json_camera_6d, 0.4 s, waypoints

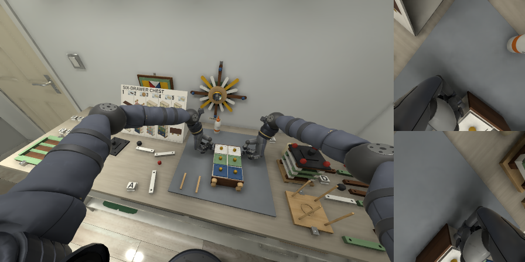R 229 112 676, -86 40 32, 49 82 29, 0, tips 21 45 80, 17 49 125, 6 44 75, -10 40 66, -22 38 60. L 85 96 694, 80 59 9, 47 -52 -71, 0, tips 21 -44 80, 17 -49 125, 6 -44 74, -10 -40 66, -23 -38 59. Base. Head 13 42. Camera 580, 0 -75 -66
{"right": {"position": [0.229, 0.112, 0.676], "rotation": [0.143, -0.405, 0.903, 0.488, 0.823, 0.291], "gripper": 0.000, "thumb": [0.021, 0.045, 0.080], "index": [0.017, 0.049, 0.125], "middle": [0.006, 0.044, 0.075], "ring": [-0.010, 0.040, 0.066], "little": [-0.022, 0.038, 0.060]}, "left": {"position": [0.085, 0.096, 0.694], "rotation": [0.373, -0.616, 0.694, 0.467, -0.521, -0.714], "gripper": 0.000, "thumb": [0.021, -0.044, 0.080], "index": [0.017, -0.049, 0.125], "middle": [0.006, -0.044, 0.074], "ring": [-0.010, -0.040, 0.066], "little": [-0.023, -0.038, 0.059]}, "base": [0.000, 0.000, 0.000], "head": [0.223, 0.726]}

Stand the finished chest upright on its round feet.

{"right": {"position": [0.221, 0.093, 0.644], "rotation": [0.136, -0.404, 0.905, 0.482, 0.825, 0.296], "gripper": 0.000, "thumb": [0.021, 0.044, 0.081], "index": [0.018, 0.046, 0.124], "middle": [0.006, 0.043, 0.075], "ring": [-0.010, 0.040, 0.067], "little": [-0.022, 0.038, 0.060]}, "left": {"position": [0.089, 0.079, 0.661], "rotation": [0.377, -0.615, 0.692, 0.460, -0.524, -0.716], "gripper": 0.000, "thumb": [0.021, -0.044, 0.080], "index": [0.017, -0.047, 0.124], "middle": [0.006, -0.044, 0.074], "ring": [-0.010, -0.040, 0.067], "little": [-0.022, -0.039, 0.060]}, "base": [0.000, 0.000, 0.000], "head": [0.223, 0.726]}
